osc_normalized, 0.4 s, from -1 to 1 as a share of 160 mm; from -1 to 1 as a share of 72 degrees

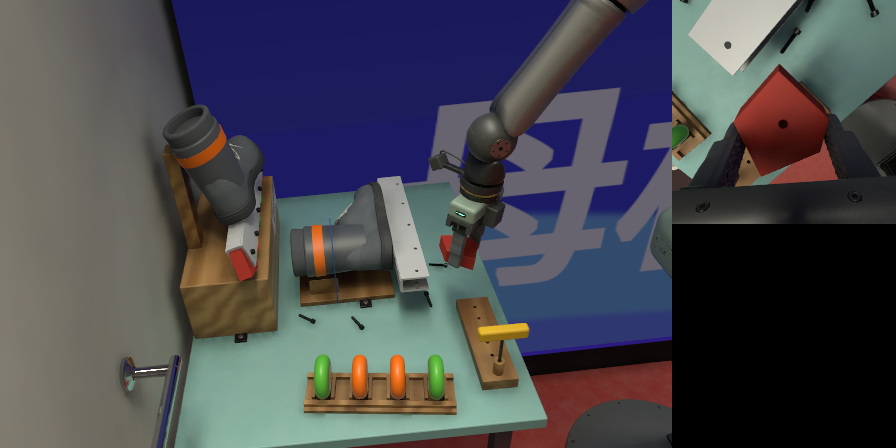R 508 -26 155, 14 0 -99, -67 -73 -10, 60. Base. Camera 752 792 833, -2 -81 -58, -99 8 -7

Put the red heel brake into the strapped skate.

[0.003, -0.001, 0.002, 0.000, 0.000, 0.000, 0.08, 0.019, 0.000, 0.000]
